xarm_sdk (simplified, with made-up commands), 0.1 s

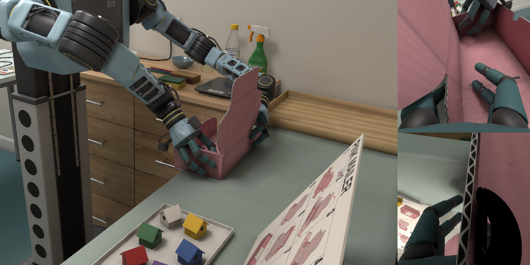R 493 -43 833, 74 -5 -67, -5 99 -13, 22, tips 19 -9 130, 19 30 130, -19 16 131, -19 -8 130. L 504 166 835, 10 -87 -48, -97 3 -26, 40, tips 19 27 131, 19 -29 131, -19 -27 131, -19 24 130. Base. Camera 903 -867 1313, -44 81 -39, 87 49 5
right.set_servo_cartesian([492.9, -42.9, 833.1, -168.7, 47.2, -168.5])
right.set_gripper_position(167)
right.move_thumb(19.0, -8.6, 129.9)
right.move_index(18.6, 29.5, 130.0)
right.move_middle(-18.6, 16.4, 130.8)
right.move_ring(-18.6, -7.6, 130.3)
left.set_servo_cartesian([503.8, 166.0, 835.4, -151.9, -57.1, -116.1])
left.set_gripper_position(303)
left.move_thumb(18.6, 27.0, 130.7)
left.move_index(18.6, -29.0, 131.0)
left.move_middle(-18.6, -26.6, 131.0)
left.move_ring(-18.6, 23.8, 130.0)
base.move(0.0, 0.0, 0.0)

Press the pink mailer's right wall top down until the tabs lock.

right.set_servo_cartesian([493.9, -46.8, 816.2, -164.3, 50.1, -165.9])
right.set_gripper_position(154)
right.move_thumb(18.2, -8.2, 130.2)
right.move_index(18.6, 27.7, 130.5)
right.move_middle(-18.6, 14.7, 130.0)
right.move_ring(-18.6, -5.6, 130.1)
left.set_servo_cartesian([504.8, 166.5, 822.1, -151.8, -56.3, -116.1])
left.set_gripper_position(182)
left.move_thumb(18.2, 27.8, 131.4)
left.move_index(18.6, -19.8, 130.0)
left.move_middle(-18.6, -26.5, 130.6)
left.move_ring(-18.6, 41.3, 133.0)
base.move(-0.1, 0.1, 0.0)
